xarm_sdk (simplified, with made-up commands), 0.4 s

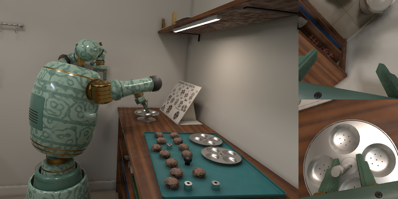R 603 -102 67, 41 -29 -86, -57 -82 0, 30. L 445 262 241, 0 0 -100, 0 100 0, 110. Base. Camera -511 -1144 450, 72 67 -19, 69 -72 6
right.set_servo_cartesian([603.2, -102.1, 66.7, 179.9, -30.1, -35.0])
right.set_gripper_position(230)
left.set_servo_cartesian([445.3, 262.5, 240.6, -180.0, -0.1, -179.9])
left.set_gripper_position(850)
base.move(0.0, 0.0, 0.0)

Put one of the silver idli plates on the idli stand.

right.set_servo_cartesian([602.6, -101.7, 52.7, 179.9, -30.1, -34.9])
right.set_gripper_position(154)
left.set_servo_cartesian([445.0, 262.4, 240.7, -180.0, 0.0, -180.0])
base.move(0.0, 0.1, 0.0)
